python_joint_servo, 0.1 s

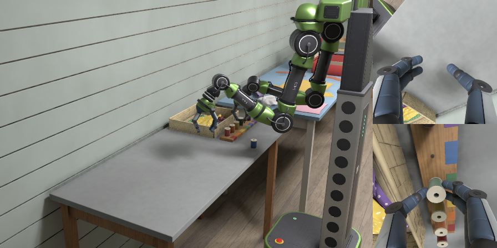R joints -25 2 106 -16 -71 -155, 504 -58 60, 0 0 -100, -100 0 0, 24, tips 0 -20 145, 12 21 146, -12 21 146. L joints 31 7 123 -11 -90 -167, 447 465 183, 0 1 -100, 67 74 1, 45, tips 0 32 145, 12 -31 147, -12 -30 147. Torso joints 645. Base. Camera -466 2096 897, 50 -80 -35, -85 -53 -1
right.servo_j([-0.432, 0.032, 1.857, -0.286, -1.246, -2.711])
right.gripper.move(0.024)
right.move_thumb(0.000, -0.020, 0.145)
right.move_index(0.012, 0.021, 0.146)
right.move_middle(-0.012, 0.021, 0.146)
left.servo_j([0.539, 0.116, 2.143, -0.194, -1.577, -2.914])
left.gripper.move(0.045)
left.move_thumb(0.000, 0.032, 0.145)
left.move_index(0.012, -0.031, 0.147)
left.move_middle(-0.012, -0.030, 0.147)
torso.move(0.645)
base.move(0.000, 0.000, 0.000)

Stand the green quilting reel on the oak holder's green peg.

right.servo_j([-0.430, 0.029, 1.845, -0.286, -1.231, -2.707])
right.gripper.move(0.008)
right.move_thumb(0.000, -0.010, 0.142)
right.move_index(0.012, 0.013, 0.143)
right.move_middle(-0.012, 0.013, 0.144)
left.move_index(0.012, -0.031, 0.146)
